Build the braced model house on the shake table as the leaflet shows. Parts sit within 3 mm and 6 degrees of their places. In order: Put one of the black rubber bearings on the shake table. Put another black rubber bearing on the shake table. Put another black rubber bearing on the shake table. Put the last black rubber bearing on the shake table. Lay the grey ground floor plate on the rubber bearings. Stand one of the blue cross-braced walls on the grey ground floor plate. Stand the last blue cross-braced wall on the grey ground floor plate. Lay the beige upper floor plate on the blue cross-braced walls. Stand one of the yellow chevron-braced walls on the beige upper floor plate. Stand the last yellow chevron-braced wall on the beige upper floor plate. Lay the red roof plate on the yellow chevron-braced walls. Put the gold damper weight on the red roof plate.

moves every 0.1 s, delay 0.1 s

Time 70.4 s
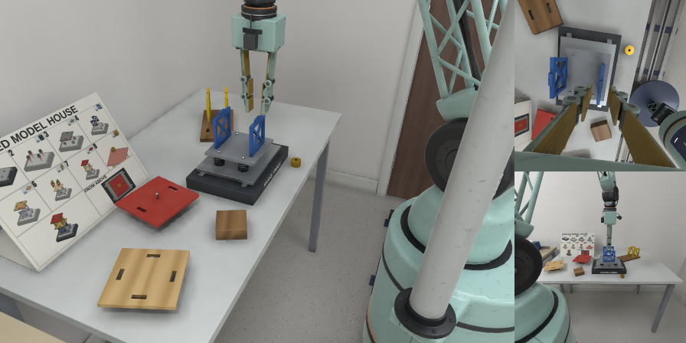C534 R502618513499600499592501461039e550442455

R477502456500496500540
R475511454499496500540
R476515454499496501540
R476517455498496501540
R476518455498496501540
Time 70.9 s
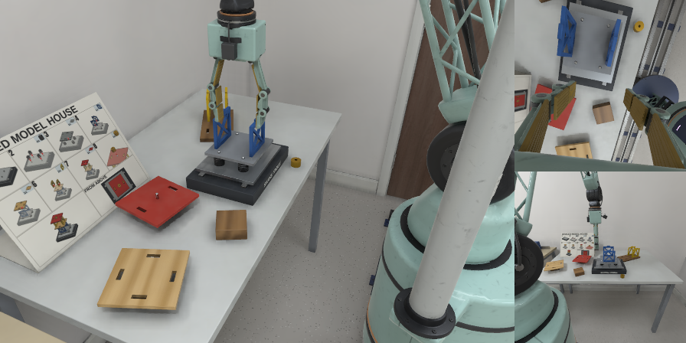C534 R490619490500600500595500468110e543440443

R476519456498495501540
R477518455498495501537
R477518454498496501500
R476519455498496502500
R476519455498496502500
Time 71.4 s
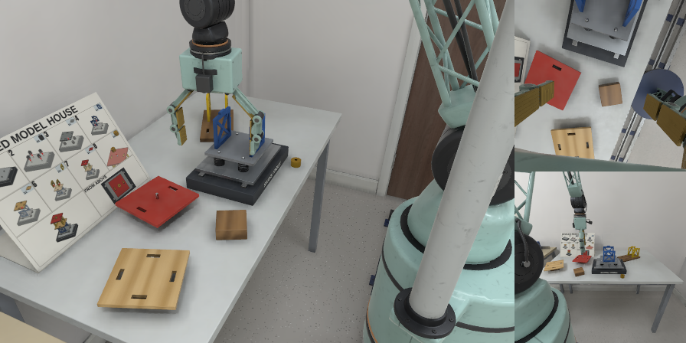C534 R477629466501600501597499476176e529443434

R477518455498496501500
R477518455498496501500
R476518455498496501500
R477518455498496501500
R476519454498496502500
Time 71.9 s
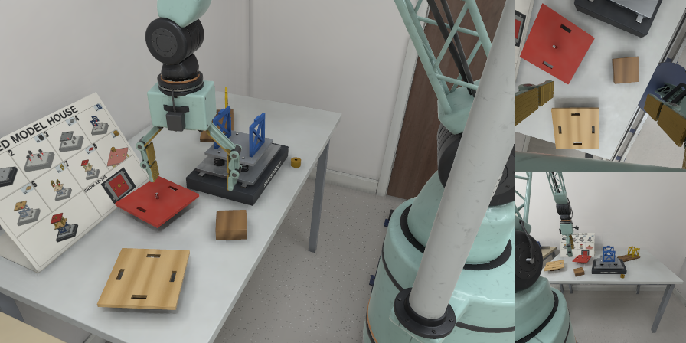C534 R464638441501600501599499483176e514449423

R476518455498496502500
R476518455498495501500
R476519455498495501500
R477520455498496501500
R479524460498497502500
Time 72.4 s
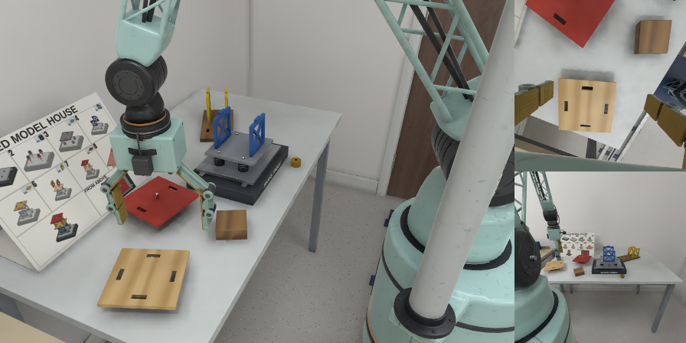C534 R451648417501600502600499491176e499457409

R482529466498497502500
R489530477
R494527488
R498519495498499501500
R499511498
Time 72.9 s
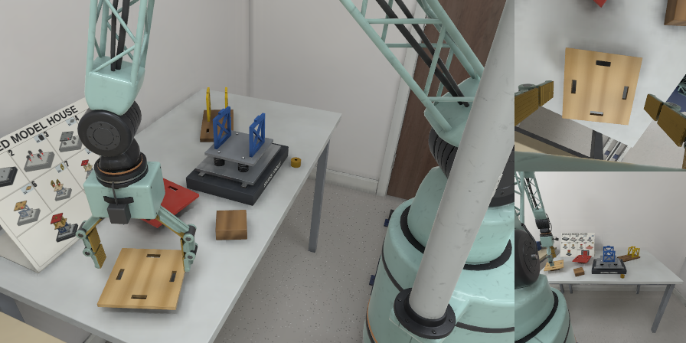C534 R443663402501600502600499495176e485468399

R500504499
hold
R500501500
hold
R500501500
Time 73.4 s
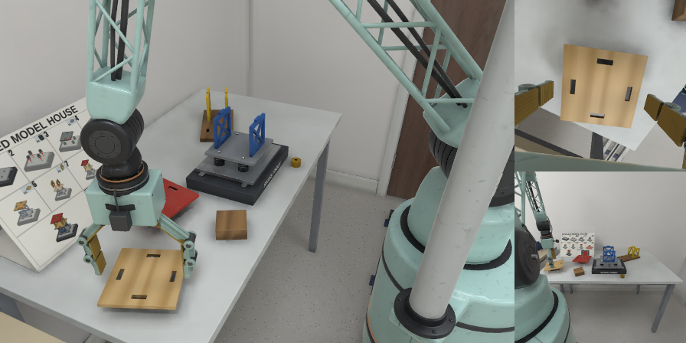C534 R443666401501600500600499496176e483470399

R501506502
R501512504
R500515503
R500513501
R500509500
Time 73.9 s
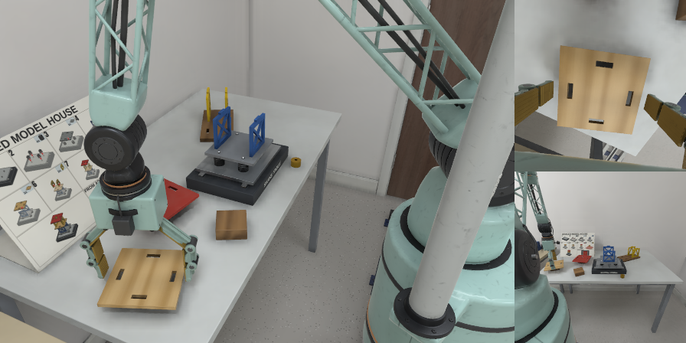C534 R443670402501600500600499496176e480473401

R500505500
R500502500
hold
hold
R500499500500500501460
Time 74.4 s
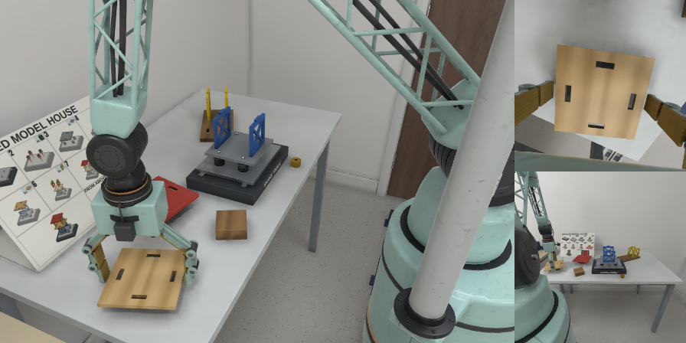C534 R443673402501600500600499496176e478476401

R500500500500500501460
R500500500500500500460
R500500500500500500460
R500500500500500500460
R500500500500500500490
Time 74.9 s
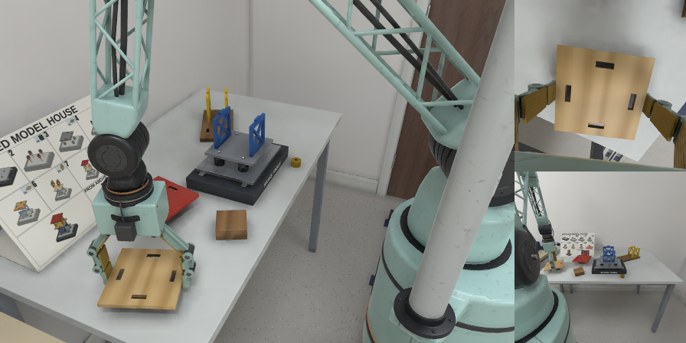C534 R443673402500600500600500496159e478475401

R499500500500500500490
R500500500500500500490
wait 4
R500490501
R502479505
R506470514500501499500
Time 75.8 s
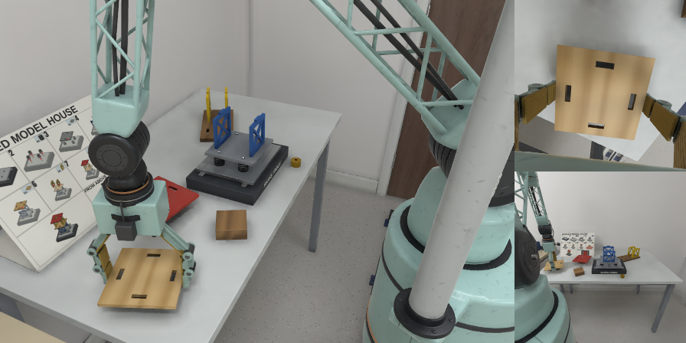C534 R443672402499600500600501496159e479474401

R510468525500502499500
R514471535500503499500
R517475542500504499500
R517478544501504499500
R518478544501504499500
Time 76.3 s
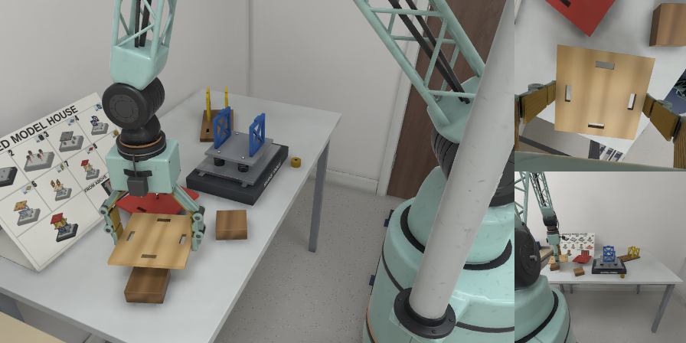C534 R449656417499600499600501492159e493462411

R518479545502504499500
R518479545502504499500
R518479544502504498500
R517479544502504498500
R518479545502504498500
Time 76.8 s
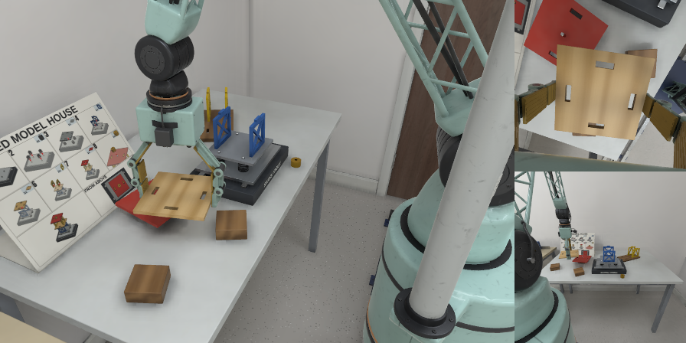C534 R459644442499600499599501484159e509453426

R518478545502504499500
R518479545502504499500
R518479545502504499500
R517479545501504499500
R517479545501504499500
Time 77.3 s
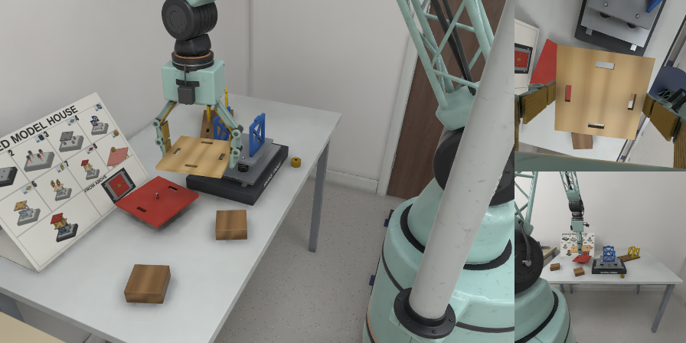C534 R467633464499600499597501478159e524447437

R518481546502504498500
R519484546502505498500
R519488547502505498500
R519490548502504499500
R518493549502504499500
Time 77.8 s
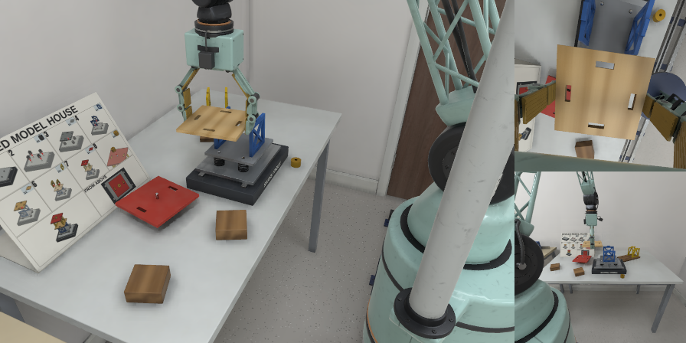C534 R478622491499600498595500469159e535445446

R519495549502504499500
R518503548502504499500
R517510542502504499500
R511518530503503499500
R506521517
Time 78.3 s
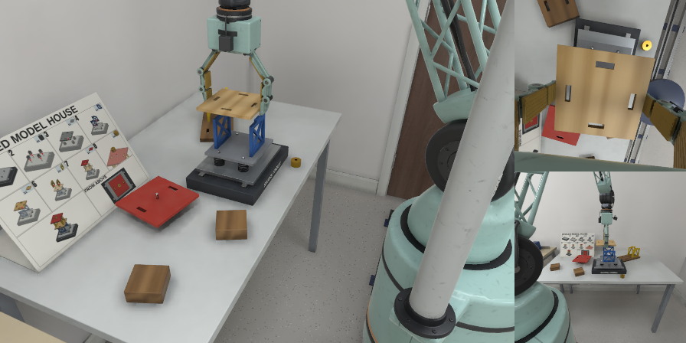C534 R488622517499600498592500462159e540448460

R502517507503501499500
R501510502
R500504500
hold
hold
